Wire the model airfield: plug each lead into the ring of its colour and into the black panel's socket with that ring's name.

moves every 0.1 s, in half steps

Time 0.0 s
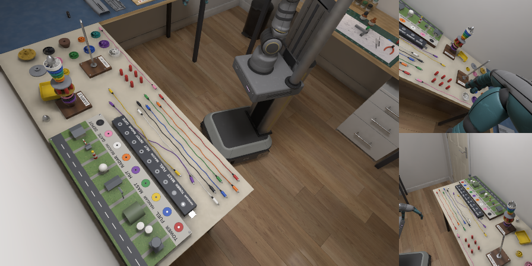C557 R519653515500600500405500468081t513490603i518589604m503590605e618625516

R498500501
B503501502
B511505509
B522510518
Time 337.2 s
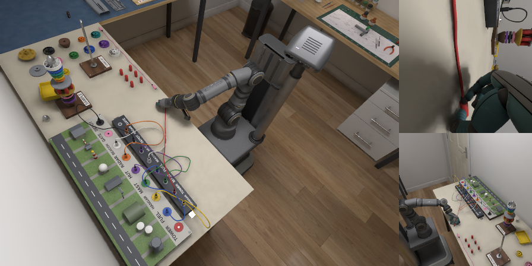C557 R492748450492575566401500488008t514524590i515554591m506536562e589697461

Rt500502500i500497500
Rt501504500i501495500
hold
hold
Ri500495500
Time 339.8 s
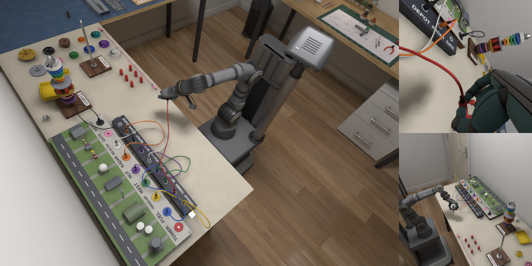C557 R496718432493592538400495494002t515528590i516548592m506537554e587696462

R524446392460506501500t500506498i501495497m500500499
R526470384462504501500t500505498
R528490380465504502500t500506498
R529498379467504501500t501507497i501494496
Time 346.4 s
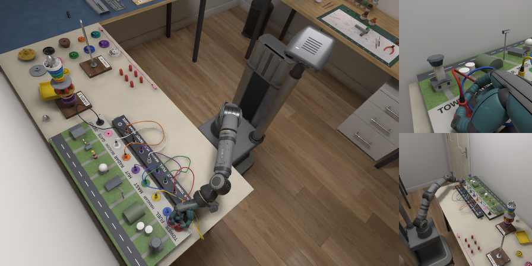C557 R515737300483563424402498521002t516528590i516548592m506537553e564712409

R493504497
R497504495
hold
R500504500
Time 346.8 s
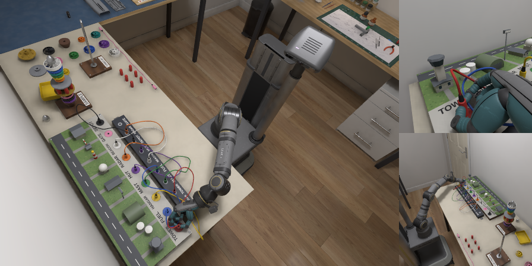C557 R515738300483563424402498521002t516528590i516548591m506537553e564712409

hold
hold
R500504500
hold
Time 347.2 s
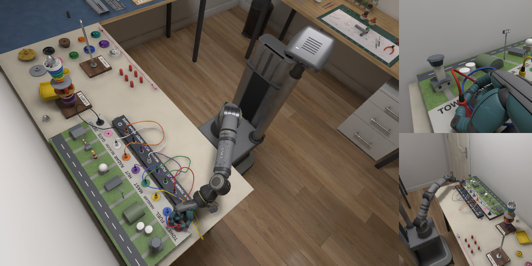C557 R515738300482563424402498521002t516528590i516548591m506537553e564712409

hold
hold
R502504499
R503504498
R504504499
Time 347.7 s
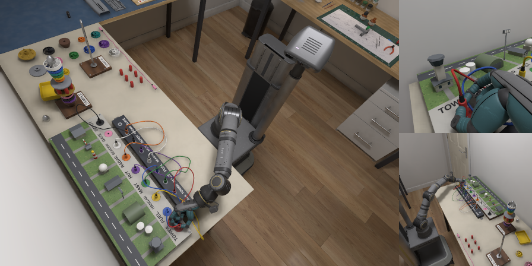C557 R515738300482563424402498521002t516528590i516548592m506537553e564712409

R503504501
R502504503
R499504503500500500500
hold
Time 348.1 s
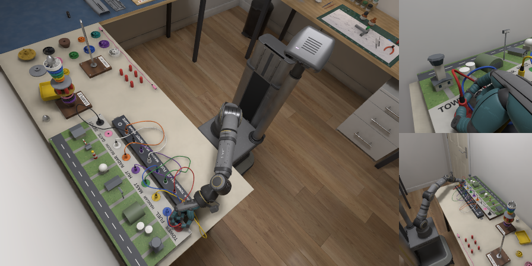C557 R516738300482563424402498521002t516528590i516548592m506537553e565712409

R497504499
hold
hold
hold
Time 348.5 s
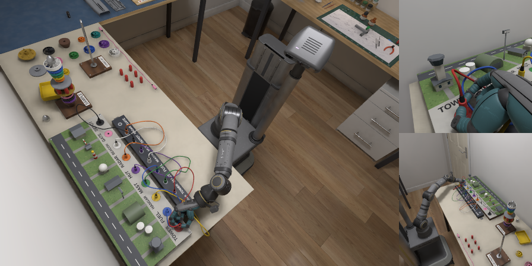C557 R516738300482563424402498521002t516528590i516548592m506537553e565712409

hold
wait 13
R500506500
R502506499
R500504500
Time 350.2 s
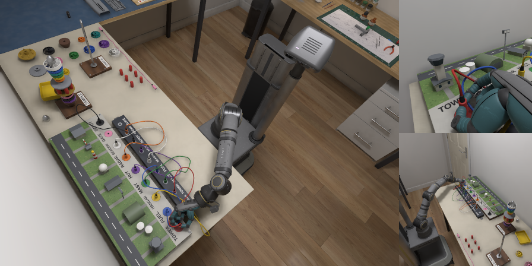C557 R516738300482563424402498521002t516528590i516548592m506537553e565712409

R498504501
R494504502
R493504500
R494504499
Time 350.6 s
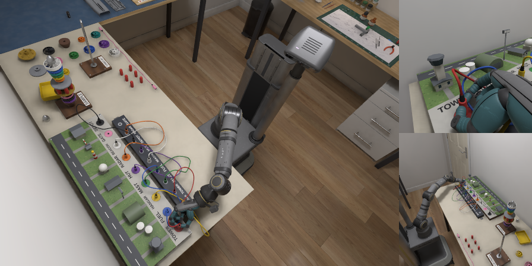C557 R515738300482563424402498521002t516528590i516548592m506537553e565712409

R498504497
R501504497
R500504500
hold
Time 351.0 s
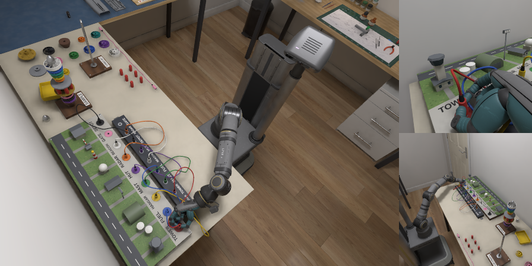C557 R516738300482563424402498521002t516528590i516548592m506537553e565712409

hold
hold
R500506500t500512495i501489494
Ri501488493
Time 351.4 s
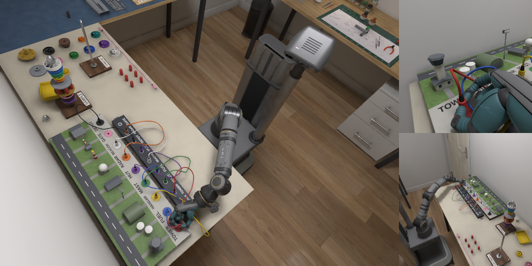C557 R516738300482563424402498521001t516529590i518548592m506537553e565712409

R498506501i501488493
R495506503
R492506503
R493508500t501512494
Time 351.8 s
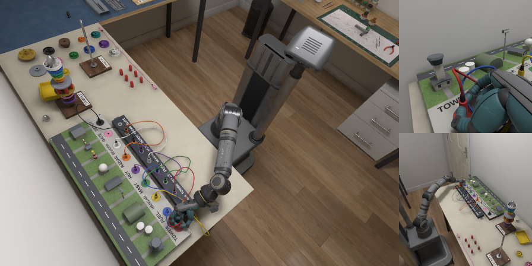C557 R515738300482563424402498521002t516528590i515548592m506537553e565712409

hold
R498508497
hold
R500508500
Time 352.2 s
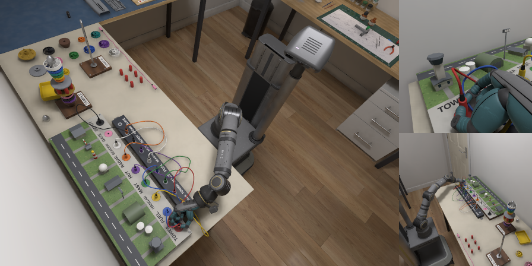C557 R515738300482563424402498521002t516528590i515548592m506537553e564712409

hold
hold
hold
R502508499t500515492i503486491
R503510498t502522486i505480485
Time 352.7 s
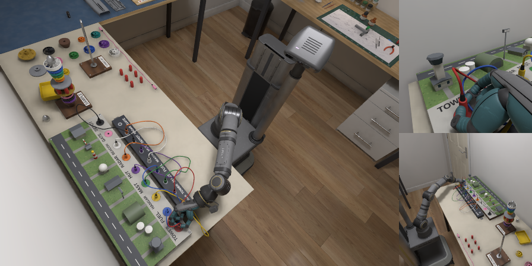C557 R515738300482563424402498521002t516528590i515548592m506537553e565712409

R503512498t502523484i505478483
R500514500t502523484
R497516499
R493518497
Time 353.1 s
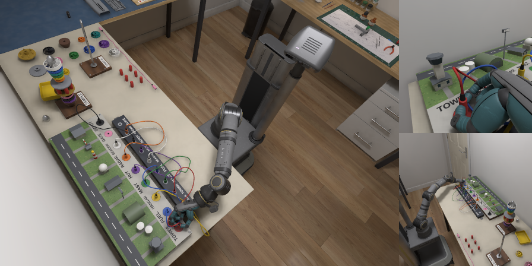C557 R515739300482562424402497521001t517529590i516548592m506537553e565712409

R497518495
R502518492
R507516493
R509518496
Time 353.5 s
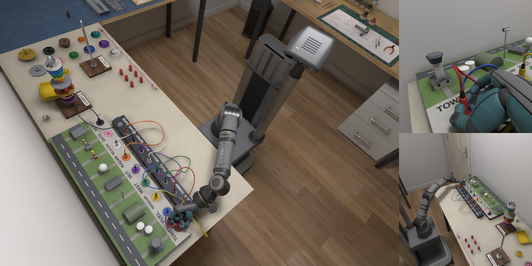C557 R515739300482562424402497521000t519530590i516548592m506537553e565712409

hold
R504518499
R502518499
R501520497
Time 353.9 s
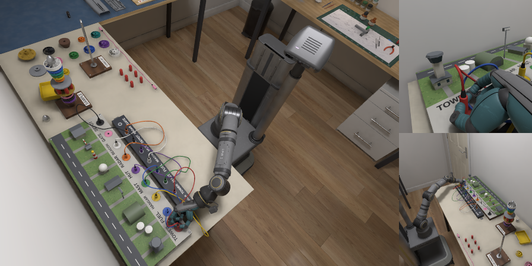C557 R515740300482562424402497521000t520531589i516549592m506537553e565712409

hold
hold
hold
R503508498
R503500498t500521486
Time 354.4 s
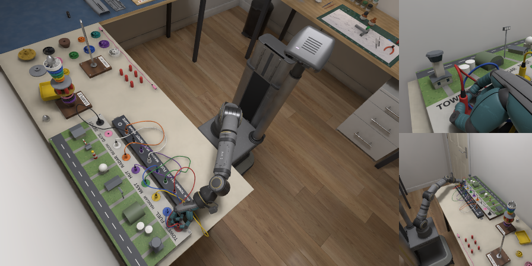C557 R515740300482562424402497521000t520531589i516549592m506537553e565712409

Rt499515491i504483488m500500502
R502500499t496503498i500497496m500500505
R502500499t495492501i499507499
Rt495490501i499508499m500500505
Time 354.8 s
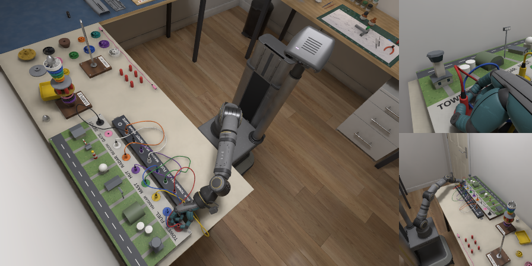C557 R516740300482563424402498521002t517529589i515551591m506537557e565712409

Rt496490501i499508500m500500505
Rt498496500i499504500
Rt500499500i500501500
R498498501t501501500
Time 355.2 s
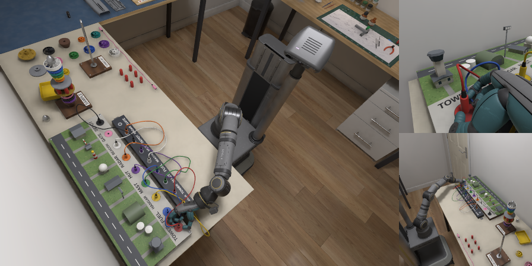C557 R516740300482563424402498521013t514521590i514558591m506537562e565712409

R498492501
R498488501
hold
R498494501
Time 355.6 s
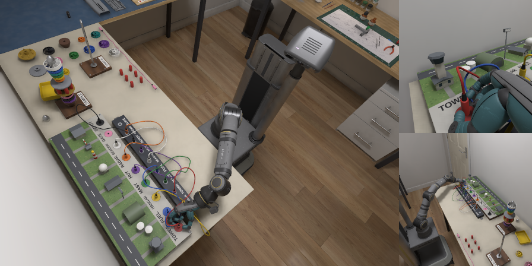C557 R516739300482563424402498521013t515522590i514557591m506537562e565712409

hold
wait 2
R495498503
R493498504t500502500i500498500
R493498504t500501500i500499500
